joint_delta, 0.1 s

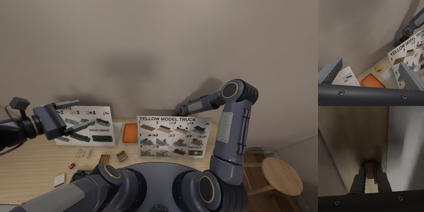R joints 4 57 7 101 -23 24 111, 461 -91 817, 0 29 -96, -100 0 0, 19. L joints 52 -27 -7 123 50 82 60, 291 305 1231, 71 -55 -44, -66 -74 -13, 110. Torso joints 575. Base. Camera 48 2 1583, 63 2 -78, 3 -100 0

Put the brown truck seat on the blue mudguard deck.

R502465517512498527510482 B500500500
